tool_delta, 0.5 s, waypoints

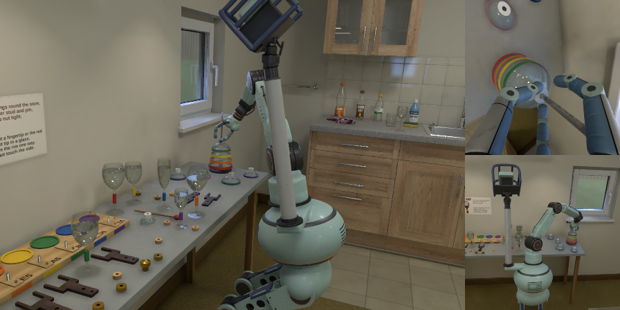R -45 434 2055, -53 83 17, -34 -39 85, 36, tips 0 -7 147, 25 14 147, -36 22 147. Base. Camera 611, 1 24 97, 100 -4 0

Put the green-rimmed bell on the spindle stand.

R501493488500500500502t500497499i500500500m500500500 B500500500
